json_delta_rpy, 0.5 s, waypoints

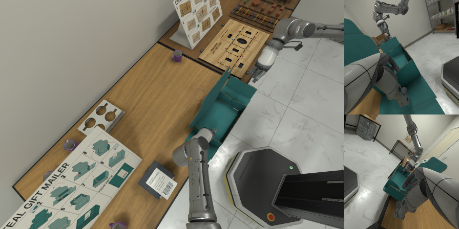R 496 -234 873, 4 21 -98, 3 98 21, 26, tips 15 21 122, 17 79 123, 6 47 79, -11 43 70. L 525 142 765, -14 -23 -96, 2 97 -23, 29, tips 15 -19 122, 16 -82 123, 7 -47 81, -12 -43 72. Base. Camera 528 393 1548, 27 -31 -91, -81 -58 -4

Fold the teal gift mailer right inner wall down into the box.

{"right": {"position": {"x": 32.4, "y": -59.2, "z": -8.0}, "rotation": {"roll": 16.9, "pitch": -2.8, "yaw": 0.2}, "grip": 0.36, "thumb": {"thumb_x": -1.9, "thumb_y": -8.0, "thumb_z": 5.5}, "index": {"index_x": -0.9, "index_y": 8.2, "index_z": 4.9}, "middle": {"middle_x": 0.3, "middle_y": -0.2, "middle_z": 1.2}, "ring": {"ring_x": 0.0, "ring_y": 0.0, "ring_z": 0.3}}, "left": {"position": {"x": -1.5, "y": -0.1, "z": -6.7}, "rotation": {"roll": 0.3, "pitch": 1.0, "yaw": 0.0}, "grip": 0.29, "thumb": {"thumb_x": 0.0, "thumb_y": 0.1, "thumb_z": 0.0}, "index": {"index_x": 0.0, "index_y": -0.8, "index_z": 0.0}, "middle": {"middle_x": -0.3, "middle_y": -0.7, "middle_z": 1.4}, "ring": {"ring_x": 1.0, "ring_y": 0.0, "ring_z": 1.9}}}
